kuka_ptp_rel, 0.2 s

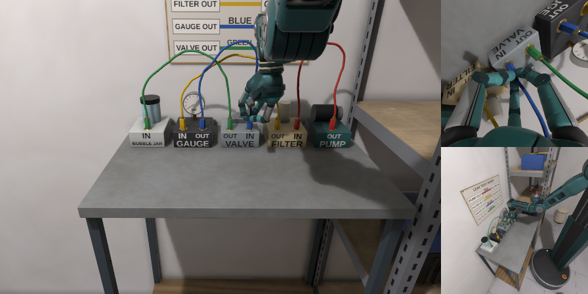R joints 44 34 59 -5 -101 -32, 478 -343 90, 49 -12 -86, 84 -19 51, 3, tips 0 -7 147, 9 5 154, -11 6 154. Torso joints 834. Base. Camera -38 253 384, 66 -61 -45, -68 -73 0

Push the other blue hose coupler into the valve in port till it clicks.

PTP_REL {A1 0.17, A2 -1.27, A3 5.06, A4 -0.06, A5 -3.63, A6 -0.52}
GRIP(0.0)
SET_thumb({thumb_x 0.0, thumb_y -4.3, thumb_z 0.9})
SET_index({index_x 6.5, index_y 3.8, index_z 2.2})
SET_middle({middle_x -6.3, middle_y 3.9, middle_z 2.1})
